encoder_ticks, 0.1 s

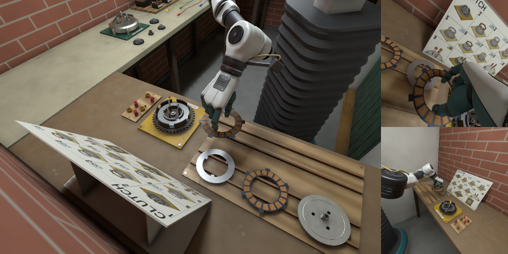R joints -12 70 104 33 -66 70, 411 -570 123, 0 0 -100, 68 -73 0, 28, tips 16 13 126, 21 78 126, 6 35 76, -9 33 67, -20 32 66. Torso joints 424. Base. Camera 793 -675 558, -65 3 -76, 11 99 -6
1908,2848,3232,2422,1292,2846,28,16,13,126,21,78,126,6,35,76,-9,33,67,-20,32,66,424,0,0,2048

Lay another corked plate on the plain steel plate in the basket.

1904,2853,3232,2425,1296,2850,59,14,-8,124,22,97,125,6,35,76,-9,33,68,-18,33,66,424,37,2,1976
